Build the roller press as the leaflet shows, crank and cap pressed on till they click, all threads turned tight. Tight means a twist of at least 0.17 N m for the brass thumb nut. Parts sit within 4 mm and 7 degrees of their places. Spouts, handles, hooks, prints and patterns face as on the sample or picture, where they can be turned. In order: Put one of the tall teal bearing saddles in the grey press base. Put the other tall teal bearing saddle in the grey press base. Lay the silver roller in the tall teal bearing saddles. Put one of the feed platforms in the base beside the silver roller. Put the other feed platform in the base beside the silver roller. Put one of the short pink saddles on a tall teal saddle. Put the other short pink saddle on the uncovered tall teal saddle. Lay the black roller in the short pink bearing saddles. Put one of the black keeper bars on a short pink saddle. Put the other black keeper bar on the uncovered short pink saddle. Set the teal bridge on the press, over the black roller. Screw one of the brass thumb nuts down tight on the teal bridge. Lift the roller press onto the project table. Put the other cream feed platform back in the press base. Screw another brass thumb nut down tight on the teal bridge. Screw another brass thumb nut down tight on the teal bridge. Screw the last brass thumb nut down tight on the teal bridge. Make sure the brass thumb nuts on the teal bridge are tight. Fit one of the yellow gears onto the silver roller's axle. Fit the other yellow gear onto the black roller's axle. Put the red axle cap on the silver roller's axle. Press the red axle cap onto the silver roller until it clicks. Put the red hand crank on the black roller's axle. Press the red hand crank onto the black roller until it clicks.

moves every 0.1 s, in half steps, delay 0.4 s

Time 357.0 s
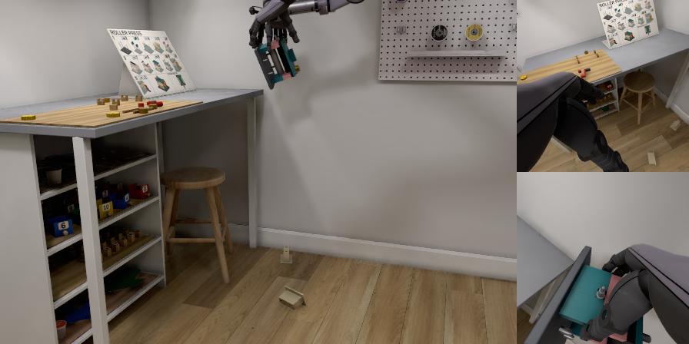C514 R511497784495598517519484597065t515499625i524586625m505574625r487576621l462596606e586449725 L512492627520591537591497459096t515512623i526395624m505394625r484394622l460398603e598420582

B511502492
R498478504 B510502493
B509501493
B509501493
B508502494
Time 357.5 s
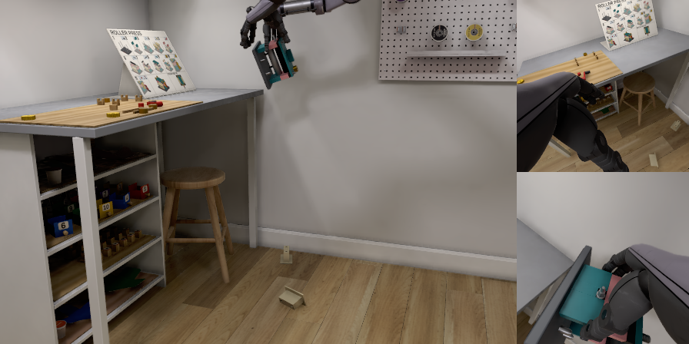C514 R509497786496598517522484596065t515499625i524586625m505574625r487576621l462596606e582449724 L506492628521591537590497457096t515512623i526395624m505394625r484394622l460398603e590420581

B507502495
B506501496
B505501496
B504501497
hold
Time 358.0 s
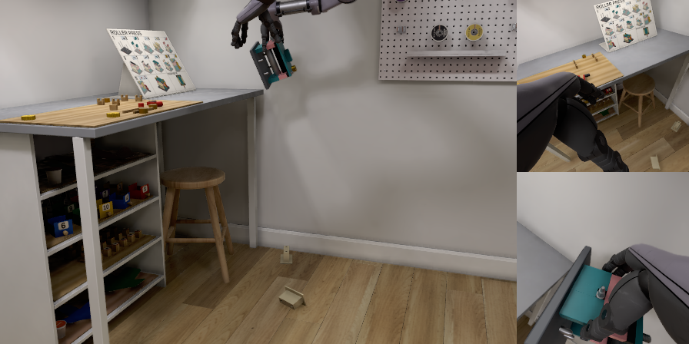C514 R507497787496598517524484596066t515499625i524586625m505574625r487576621l462596606e578449724 L499492630522591536589497454096t515512623i526395624m505394625r484394622l460398603e583420580

hold
B501500499
B502500498
B503501497
B505501497
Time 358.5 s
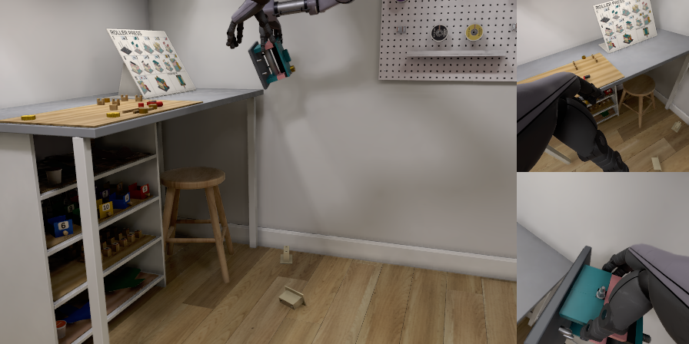C514 R506497788497598517525484595066t515499625i524586625m505574625r487576621l462596606e576449724 L496492631522591536588497453096t515512623i526395624m505394625r484394622l460398603e579420580

B506501496
B507501495
B508502494
B509502493
B509502493
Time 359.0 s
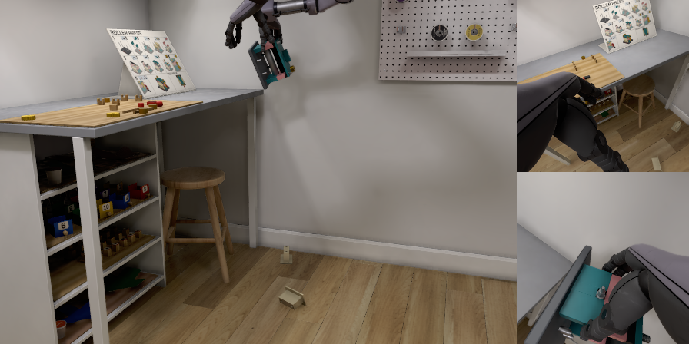C514 R506497788497598517526484595066t515499625i524586625m505574625r487576621l462596606e576449723 L495492631522591536588497453096t515512623i526395624m505394625r484394622l460398603e577420580

B510502492
B510502492
B511502492
B510502493
B510502493
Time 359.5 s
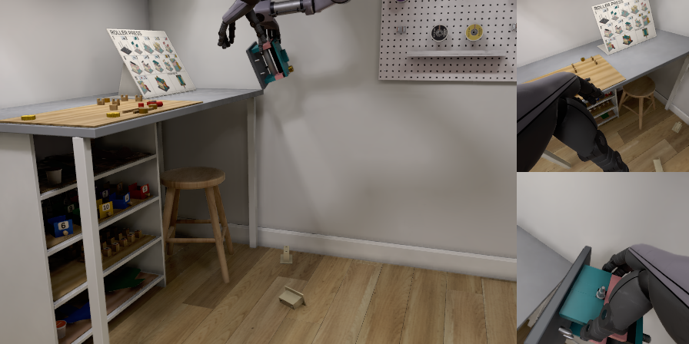C514 R504497789497598517528484595066t515499625i524586625m505574625r487576621l462596606e572449723 L490492633523591535587497451096t515512623i526395624m505394625r484394622l460398603e571420580

R498478504 B510501493
B509501493
B508502494
B507502494
B506501495
